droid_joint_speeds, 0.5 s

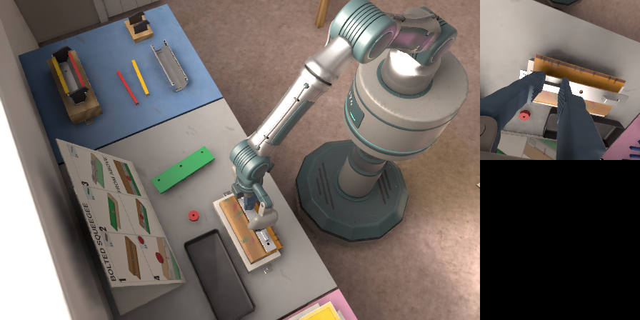R joints -32 49 85 3 45 9, 568 343 926, -1 4 -100, -34 94 4, 27. Torso joints 244. Base. Camera 665 822 2111, -7 -46 -88, -99 12 1

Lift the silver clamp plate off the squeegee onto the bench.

[0.00, -0.02, 0.00, 0.00, 0.02, 0.00, 1.00, 0.000, 0.000, 0.000, 0.000]
